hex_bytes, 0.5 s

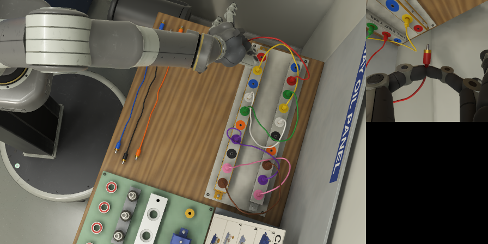R 180 1225 514, 54 75 39, -55 -4 83, 0, tips 0 -12 157, 30 103 173, 0 7 161, -30 103 173. Base. Camera 1408, 0 97 23, 100 0 0

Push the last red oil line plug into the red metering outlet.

6B4713B3682E5A17B6FFF8008107F38007DF80F8007E67F38007D481E800800800
